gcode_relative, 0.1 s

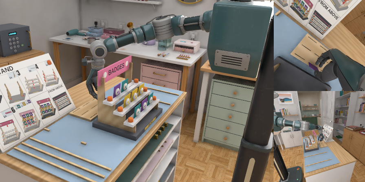R 605 0 92, -54 0 -84, 84 0 -54, 16, tips 15 32 124, 24 62 125, 6 62 125, -10 40 66, -21 39 59. Base. Camera -57 938 624, 41 -82 -40, -89 -46 4

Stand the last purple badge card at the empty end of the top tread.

G91 G1 X-3.2 Y-0.1 Z-5.9 A0.0 B0.0 C0.0 S15.7
